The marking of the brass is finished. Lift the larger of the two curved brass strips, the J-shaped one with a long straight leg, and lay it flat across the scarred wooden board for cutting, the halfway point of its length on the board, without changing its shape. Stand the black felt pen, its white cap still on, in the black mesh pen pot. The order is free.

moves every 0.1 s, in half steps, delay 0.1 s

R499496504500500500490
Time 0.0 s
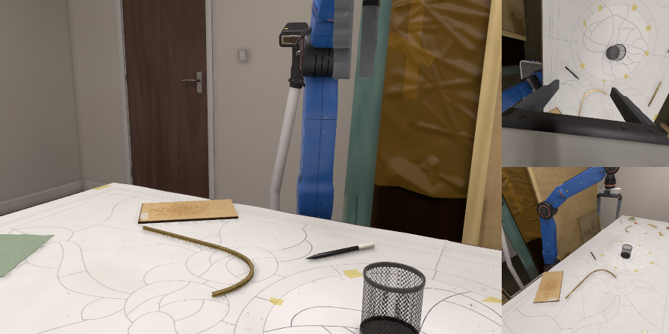C513 R545506439500600500451500413128

R495500505
R491506507500500500479
R480520512
R467536518500500500490
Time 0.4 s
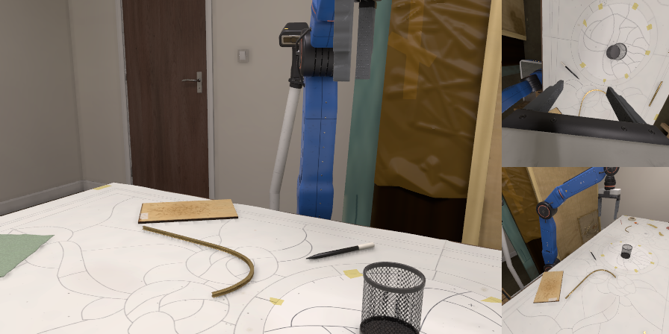C513 R543509440500600500451500413107

R454550524498502500500
R443564531498504500490
R437572534500506500500
R435574534500506502490
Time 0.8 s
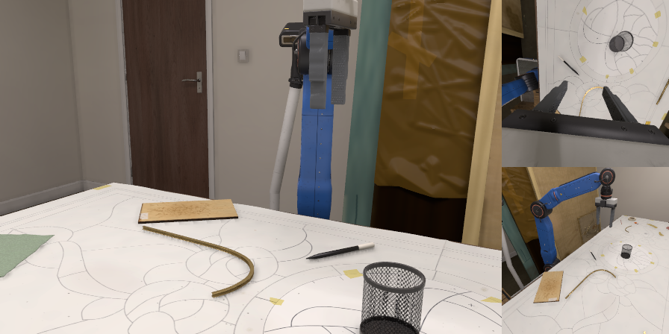C513 R532523445501600500449501414087

R435574532500506502500
R435574534500506502490
R435576534500506502500
R435576536500506502490
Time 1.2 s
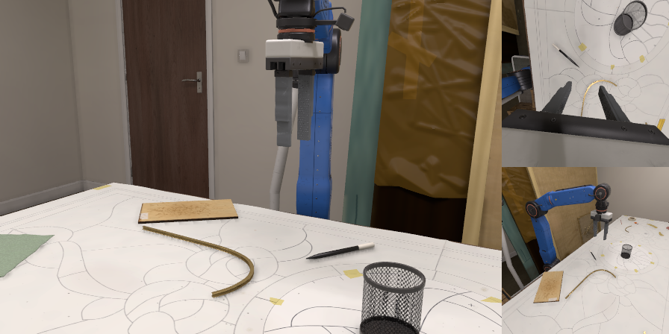C513 R520538451501600500445501416067

R435576534500506502500
R437576532500508502489
R439580532500508502500
R440582530500506502490
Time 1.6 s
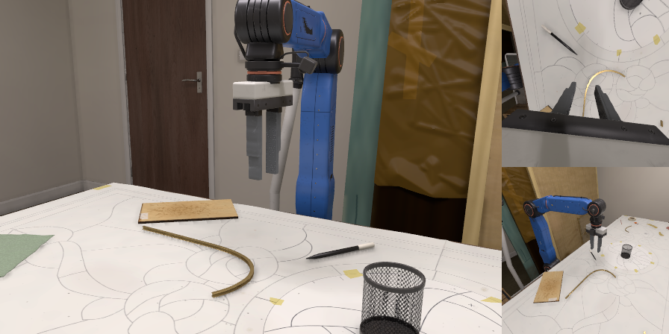C513 R505558459501600500441501420046

R442582529500506502500
R446584529
R452580526500504502500
R459574521
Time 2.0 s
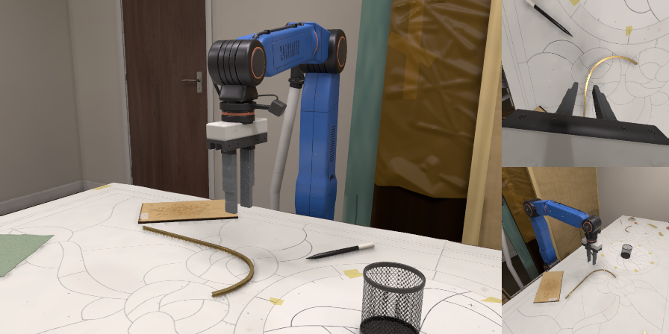C513 R495574464501600500438501421036

R470564516
R480554512
R487538508
R491522505
